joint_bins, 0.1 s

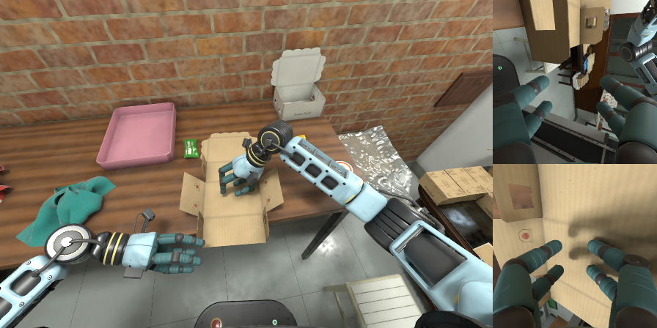R joints 43 19 -52 91 -113 82 -44, 455 34 27, -6 52 -85, 10 -85 -52, 30, tips 19 -23 131, 19 23 131, -19 23 131, -19 -23 131. L joints -38 51 5 135 -75 63 -79, 251 112 66, -2 -91 -41, -1 -41 91, 60, tips 19 38 131, 19 -39 131, -19 -38 131, -19 38 131. Torso joints 634. Base. Head -2 52. Camera 125 -2 548, 62 -2 -78, -3 -100 0

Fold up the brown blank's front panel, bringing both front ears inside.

128 128 128 128 128 128 128 92 128 128 128 128 128 128 128 128 128 128 128 128 138 126 115 128 120 124 135 139 128 128 128 128 128 128 128 128 128 128 128 128 128 128 128 128 128 128
